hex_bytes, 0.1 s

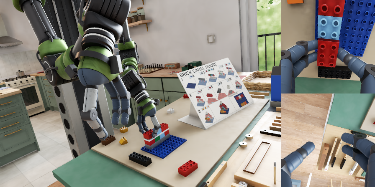R -85 151 375, 0 100 0, 41 0 91, 45, tips 0 -32 145, 12 30 146, -12 31 146. L -26 383 789, -2 100 3, 68 4 -73, 25, tips 0 21 144, 12 -22 146, -12 -22 146. Base. Camera 467, -4 25 97, 99 17 0

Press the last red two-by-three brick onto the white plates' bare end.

800800800800800800A3D800800800800800800800800800800800800800800800EAC800800800800800800800800800800800800
